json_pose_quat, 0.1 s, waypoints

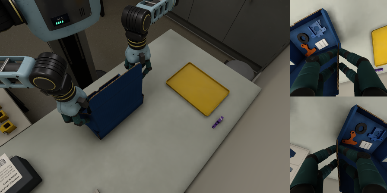R 521 -170 185, 11 7 -99, -54 84 0, 0, tips 19 -9 130, 19 4 129, -19 6 131, -19 -6 130. L 484 84 186, 12 -3 -99, 27 96 0, 0, tips 19 6 131, 19 -7 130, -19 -7 131, -19 6 130. Base. Camera 820 -186 739, -37 35 -86, 61 79 6
{"right": {"position": [0.521, -0.170, 0.185], "rotation": [0.062, -0.280, 0.958, 0.017], "gripper": 0.000, "thumb": [0.019, -0.009, 0.130], "index": [0.019, 0.004, 0.129], "middle": [-0.019, 0.006, 0.131], "ring": [-0.019, -0.006, 0.130]}, "left": {"position": [0.484, 0.084, 0.186], "rotation": [0.063, 0.134, 0.989, -0.007], "gripper": 0.000, "thumb": [0.019, 0.006, 0.131], "index": [0.019, -0.007, 0.130], "middle": [-0.019, -0.007, 0.131], "ring": [-0.019, 0.006, 0.130]}, "base": [0.000, 0.000, 0.000]}

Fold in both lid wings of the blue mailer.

{"right": {"position": [0.526, -0.175, 0.186], "rotation": [0.057, -0.375, 0.925, 0.021], "thumb": [0.019, 0.011, 0.119], "index": [0.019, -0.021, 0.112], "middle": [-0.019, -0.025, 0.110], "ring": [-0.019, 0.022, 0.111]}, "left": {"position": [0.487, 0.092, 0.185], "rotation": [0.057, 0.232, 0.971, -0.011], "gripper": 0.001, "thumb": [0.019, -0.015, 0.119], "index": [0.019, 0.020, 0.112], "middle": [-0.019, 0.025, 0.109], "ring": [-0.019, -0.021, 0.112]}}
